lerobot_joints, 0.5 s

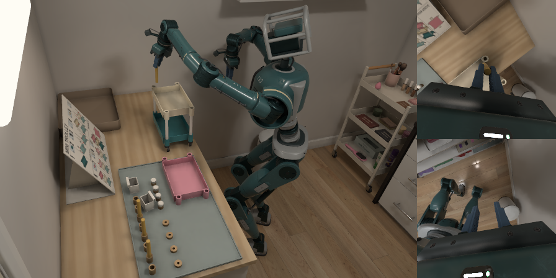R joints 107 58 -82 134 -68 99 49, 302 -197 222, 1 0 -100, 48 -88 0, 34. L joints 116 11 -91 52 -81 90 27, 615 69 358, 34 -10 -94, -27 -96 0, 13. Torso joints 344. Base. Camera 66 1424 1049, 15 -77 -61, -97 -24 7
{"right_j1.pos": 107.1, "right_j2.pos": 58.2, "right_j3.pos": -82.4, "right_j4.pos": 133.9, "right_j5.pos": -68.5, "right_j6.pos": 99.1, "right_j7.pos": 49.2, "right_grip.pos": 31, "left_j1.pos": 116.0, "left_j2.pos": 11.5, "left_j3.pos": -91.5, "left_j4.pos": 52.3, "left_j5.pos": -80.8, "left_j6.pos": 89.8, "left_j7.pos": 26.6, "left_grip.pos": 12, "t1.pos": 343.9, "forward.pos": 0.0, "left.pos": 0.0, "turn_left.pos": 0.0}

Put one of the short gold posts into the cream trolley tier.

{"right_j1.pos": 107.1, "right_j2.pos": 58.2, "right_j3.pos": -82.3, "right_j4.pos": 133.9, "right_j5.pos": -68.5, "right_j6.pos": 99.1, "right_j7.pos": 49.1, "right_grip.pos": 31, "left_j1.pos": 115.1, "left_j2.pos": 11.8, "left_j3.pos": -91.6, "left_j4.pos": 53.9, "left_j5.pos": -81.3, "left_j6.pos": 88.5, "left_j7.pos": 27.6, "left_grip.pos": 0, "t1.pos": 344.0, "forward.pos": -0.1, "left.pos": 0.1, "turn_left.pos": 0.0}
